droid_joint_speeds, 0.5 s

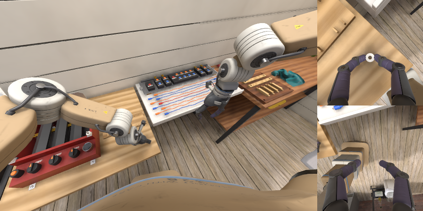R joints 125 37 -126 125 -64 15 -97, 328 -272 1049, -1 1 -100, -1 -100 -1, 45, tips 0 -31 146, 0 30 146. L joints 84 -1 -124 100 -49 -31 -114, 344 38 856, 30 -17 -94, -51 -86 0, 15, tips 0 16 146, 0 -16 146. Torso joints 591. Base. Camera 93 -13 1455, 63 -10 -77, -15 -99 0

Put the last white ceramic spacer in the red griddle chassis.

[0.00, 0.00, 0.00, 0.00, 0.00, 0.00, 0.00, 0.65, 0.000, 0.000, 0.000, 0.000, 0.000, 0.000, 0.25, 0.22, 0.12, 0.24, -0.16, 0.13, 0.17, 1.00, 0.000, -0.004, -0.003, 0.000, 0.005, -0.003, 0.000, 0.000, 0.000, 0.000]
